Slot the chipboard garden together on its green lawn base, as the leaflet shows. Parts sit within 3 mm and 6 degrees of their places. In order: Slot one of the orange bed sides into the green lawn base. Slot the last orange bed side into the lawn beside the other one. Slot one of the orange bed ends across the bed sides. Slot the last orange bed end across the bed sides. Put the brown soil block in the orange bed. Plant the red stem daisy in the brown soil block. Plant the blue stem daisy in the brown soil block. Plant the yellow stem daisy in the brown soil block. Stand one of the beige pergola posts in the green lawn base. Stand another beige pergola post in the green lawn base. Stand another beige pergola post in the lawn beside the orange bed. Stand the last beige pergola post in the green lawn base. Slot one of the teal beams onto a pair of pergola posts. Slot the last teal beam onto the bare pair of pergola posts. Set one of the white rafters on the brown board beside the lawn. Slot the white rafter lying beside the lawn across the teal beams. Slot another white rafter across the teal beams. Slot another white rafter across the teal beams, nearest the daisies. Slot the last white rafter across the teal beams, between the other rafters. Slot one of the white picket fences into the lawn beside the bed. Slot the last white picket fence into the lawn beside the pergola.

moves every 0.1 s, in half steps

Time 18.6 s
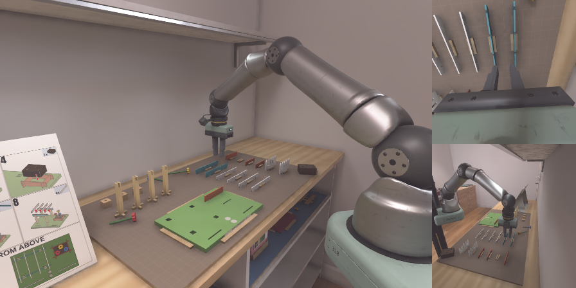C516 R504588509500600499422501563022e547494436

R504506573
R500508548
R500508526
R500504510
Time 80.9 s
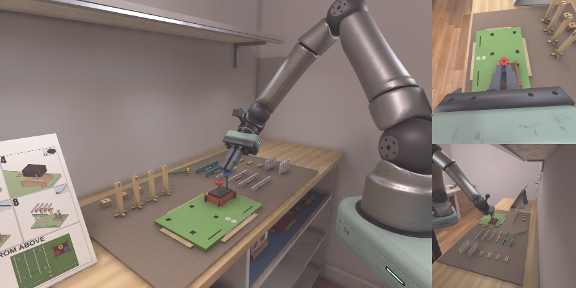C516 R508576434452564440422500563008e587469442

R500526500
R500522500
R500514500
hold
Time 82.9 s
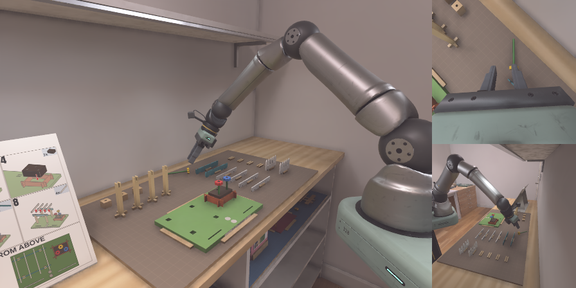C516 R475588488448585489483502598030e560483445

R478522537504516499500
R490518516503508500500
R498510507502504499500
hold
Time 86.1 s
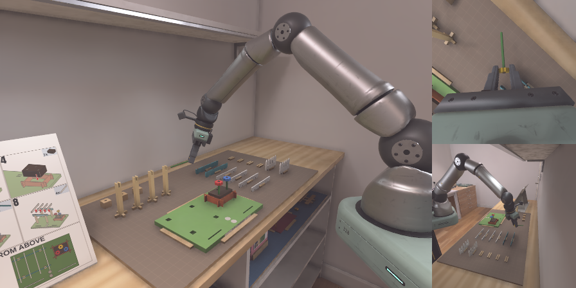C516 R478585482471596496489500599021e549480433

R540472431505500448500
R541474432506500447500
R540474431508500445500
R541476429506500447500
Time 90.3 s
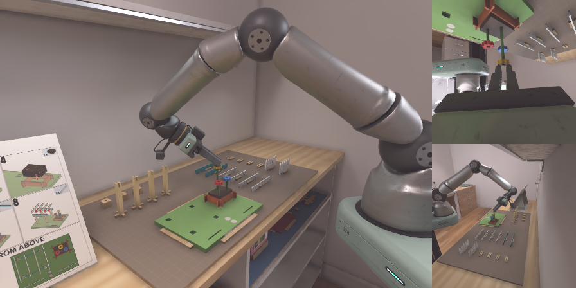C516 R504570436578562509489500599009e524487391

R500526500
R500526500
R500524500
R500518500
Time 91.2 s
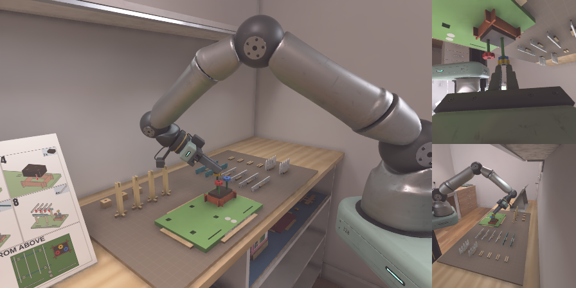C516 R504576435578562509489500599009e522490392

R494480502497498502500
R481482505489492511500
R465490510480486520517
R450494514475480527500
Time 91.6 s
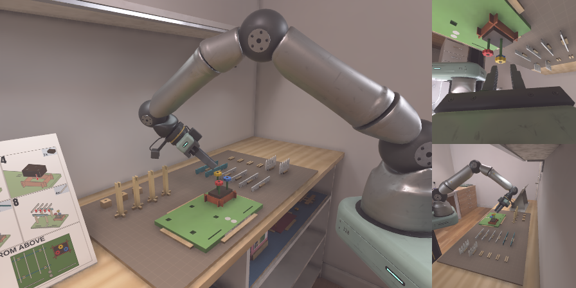C516 R498572437570571508481509598026e525487394

R443498515474474531500
R440498514473470534500
R438498515476470534500
R438498515479470535500
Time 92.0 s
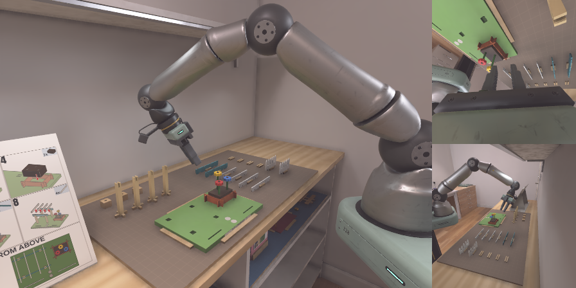C516 R484572440549587506456519588026e529483399

R440498514479468535500
R438498515482466535500
R438500515484464535500
R439500513487464536500
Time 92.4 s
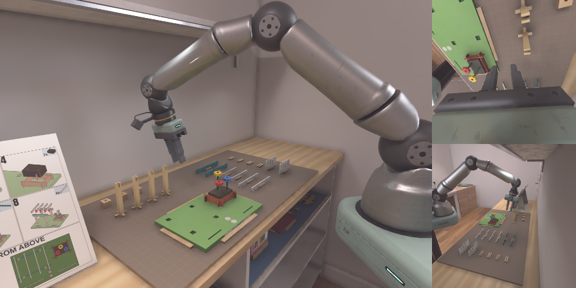C516 R471572444523597503430515570026e532481405

R441498513489466534500
R447502514491470530500
R457506511494476525500
R472510507498484517500
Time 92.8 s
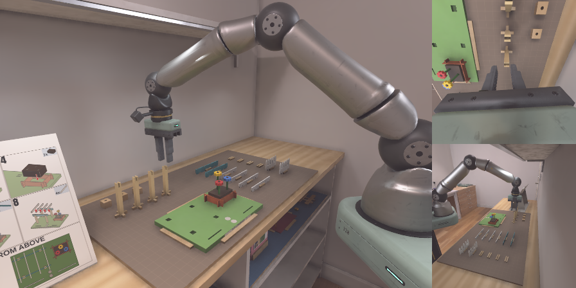C516 R460572446502600500415502553026e535480411

R487512503499492508500
hold
hold
hold
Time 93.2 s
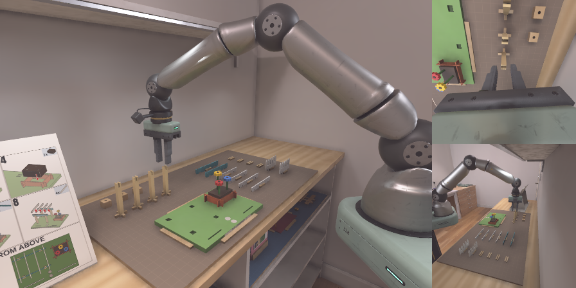C516 R459574446500600500414500551026e535480412

R501504502500508500500
R501508502500518500500
R503508500500518500500
R503510500500514500500
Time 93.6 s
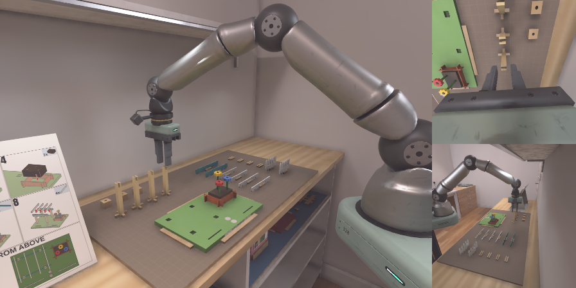C516 R460575447500600500420500560026e535480411

R501522502500510500500
R500538500
R500540500
R500530500
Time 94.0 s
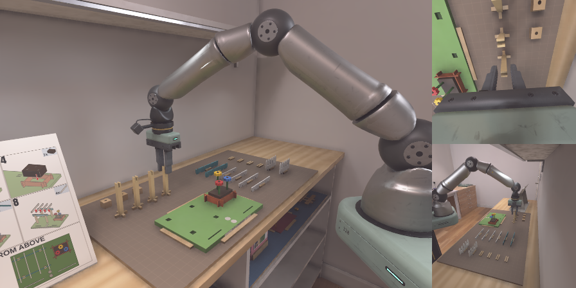C516 R460582447500600500422500563026e533483412

R500516500
R500506500500500500474
hold
hold
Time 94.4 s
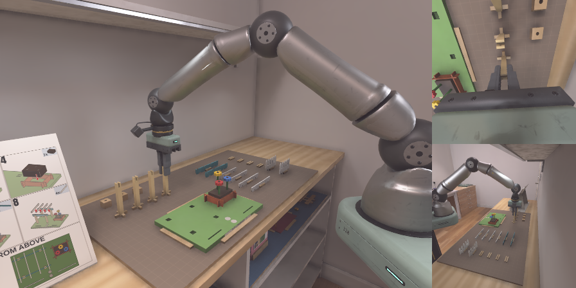C516 R460584447500600500422500563012e532484412

hold
R500498500
R500484500
R502468499
R503458498
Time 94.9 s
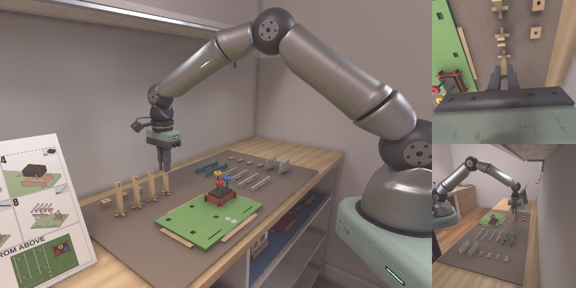C516 R460579447500600500422500563012e533482412

R506454495500506500500
R519466482500522500500
R534482468500536500500
R542492459502546499500
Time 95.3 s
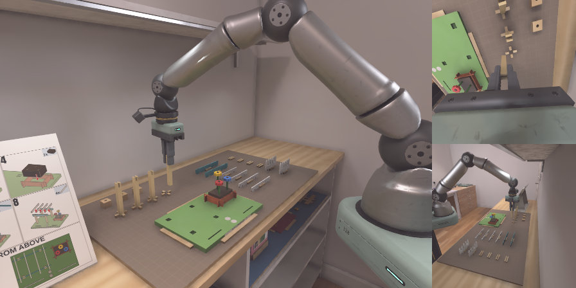C516 R465573442500600500436500577012e538475407

R547496456502552499500
R550498453500554500500
R550498453500556500500
R550498453499556498500e528468455
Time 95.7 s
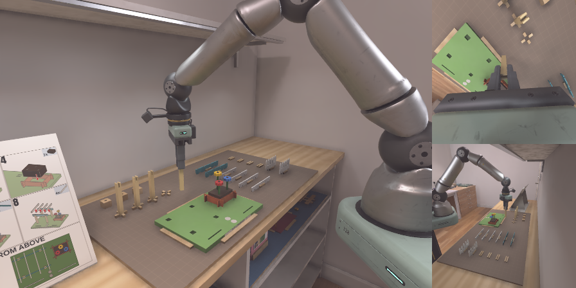C516 R476572431500600501473499596012e544467398

R550500453499554498500
R550502453500554500500
R550504453500554500500
R550504453500554500500
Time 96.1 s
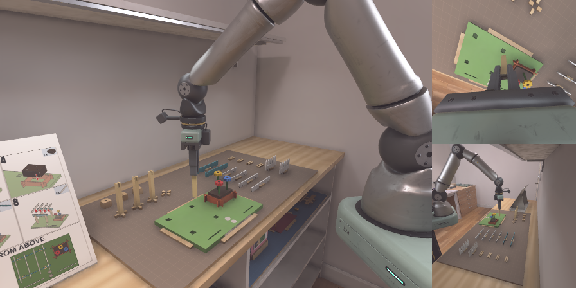C516 R487573421500600500514500599012e551461390

R550506453500554500500
R548508454499554498500
R547510456499552498500
R540514461500544500500
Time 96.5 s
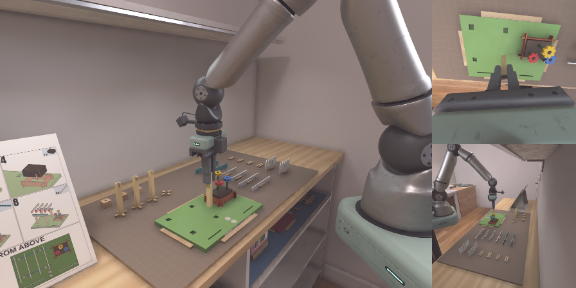C516 R498575411500600500552500586012e558456383

R531518471500536500500
R516522485500520500500
R506522495500506500500
R502514499
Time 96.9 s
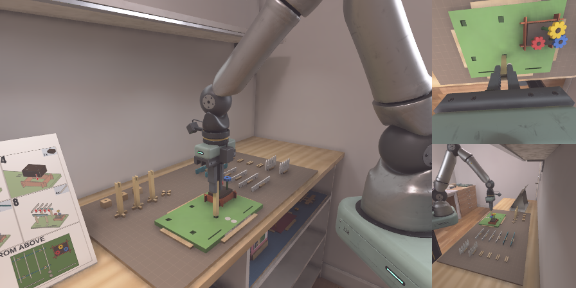C516 R501580408500600500562500578012e559456381

hold
R500500500500500500500
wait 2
R500500503
R500502503
R498510501
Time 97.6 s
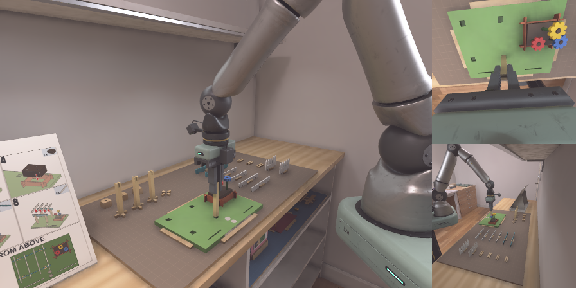C516 R501580408500600500562500578012e558456381

R500516500
R500518500
R502520499
R502520499
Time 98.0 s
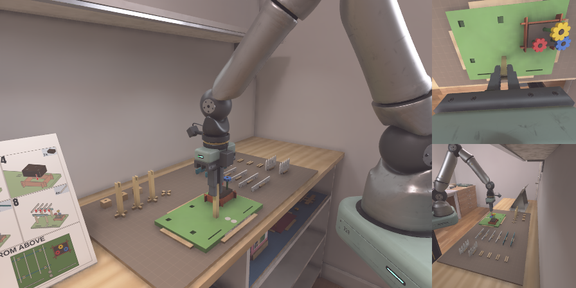C516 R501583408500600500562500578012e556457381

hold
R502508499
hold
R500500500500500500500
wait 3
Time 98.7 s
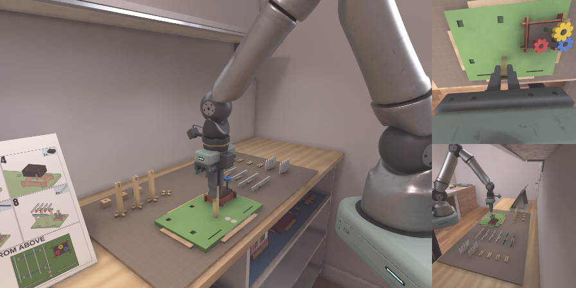C516 R501583408500600500562500578012e556458381

R500500500500500500514
hold
hold
hold
hold
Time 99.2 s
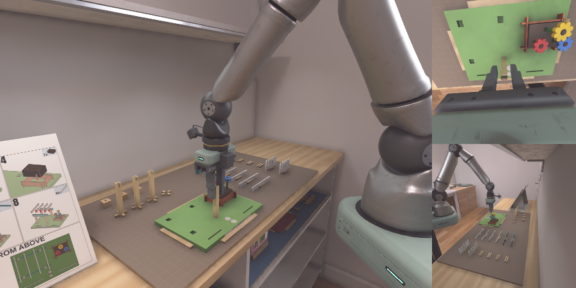C516 R501583408500600500562500578026e556458381

R500492500
R500482500
R497466502
R489452506
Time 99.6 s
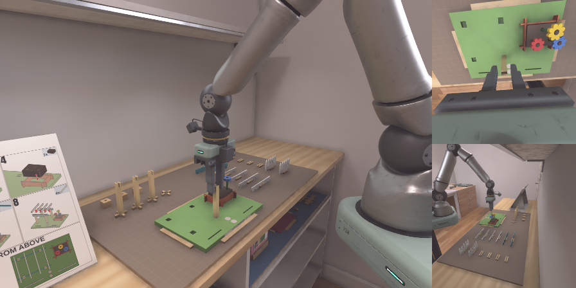C516 R500577409499600500562500578026e559456381

R463456521
R434468536
R415482547
R407488550
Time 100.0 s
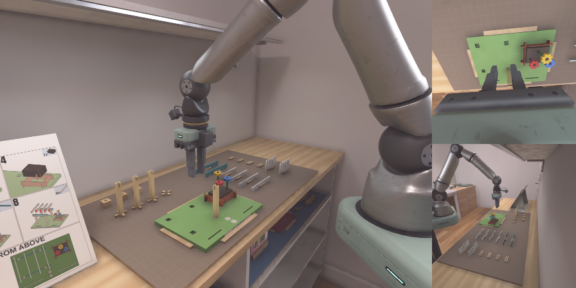C516 R485571417500600500562500578026e553459383

R404496556
R404502556500500500500
R407504553
R407506550
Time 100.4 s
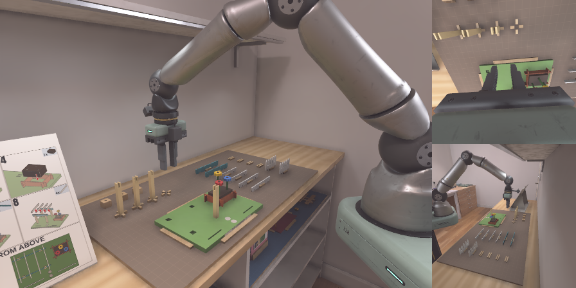C516 R464571429501600500562500578026e538471389

R418508544
R434508536
R459508525
R477512513
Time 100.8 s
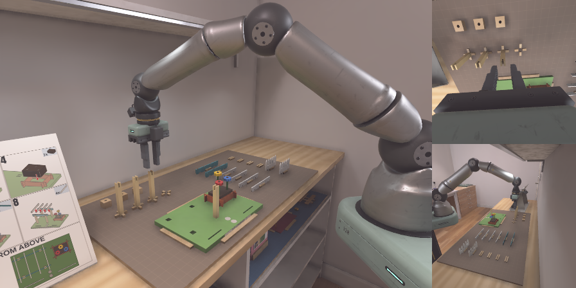C516 R452573436500600500562500578026e527483395

R491508505
hold
R500500500
hold
hold
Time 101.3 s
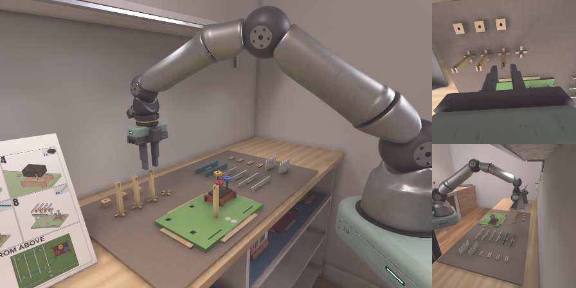C516 R451574436500600500562500578026e526485396

R500518500
R499540498
R499548498
R502540499
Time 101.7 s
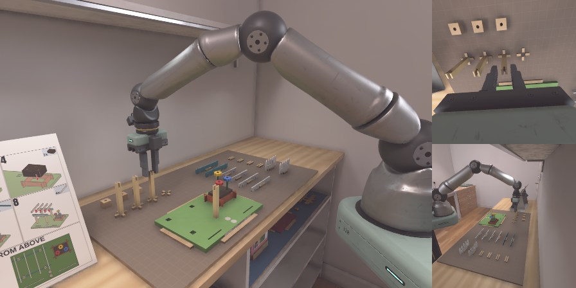C516 R451581436500600500562500578026e525487396

R501524502
R500508500500500500474
hold
R500500500
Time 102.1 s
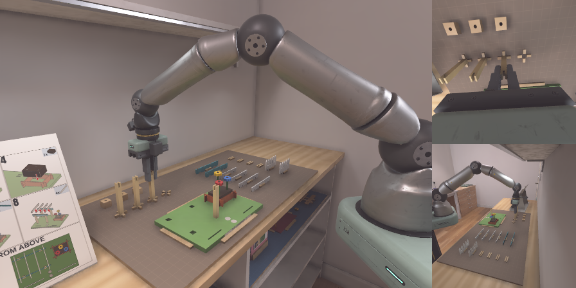C516 R451584436500600500562500578011e524488396

hold
R500500500
R500486500
R500472500
R502460499500502500500
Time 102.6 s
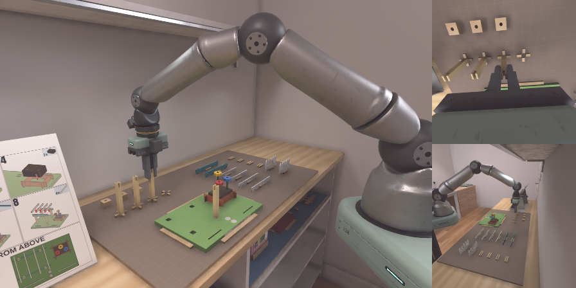C516 R451581436500600500562500578012e525487396

R503456495500506500500
R515466480500518500500
R528484465500534500500
R537494453500546500500
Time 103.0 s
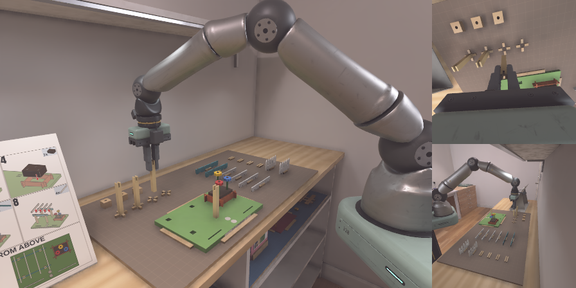C516 R455574432500600500573500568012e529481392

R540496448499552498500
R543496445499554498500
R543498445500554500500
R543500445502554499500
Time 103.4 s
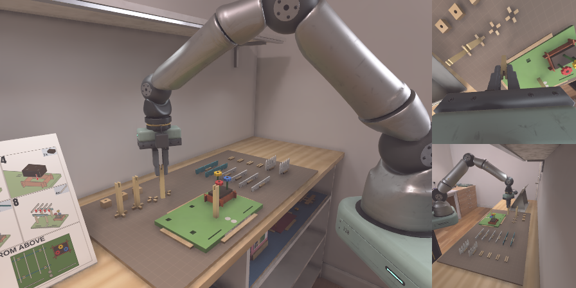C516 R464573420500600500594500534012e535473382

R543500445500554500500
R541500445500554500500e529478449
R542500447499554498500
R542504444499554498500
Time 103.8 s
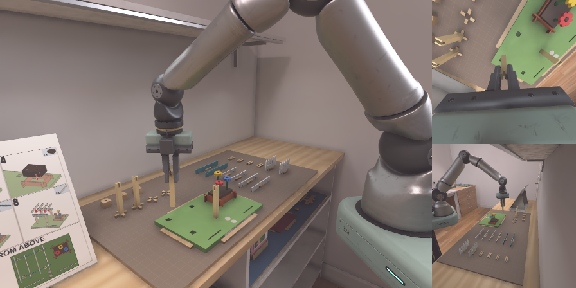C516 R473574408500600500600500493012e542468371

R543504445500554500500
R543506445502554499500
R542508447500552500500
R535512454500546500500
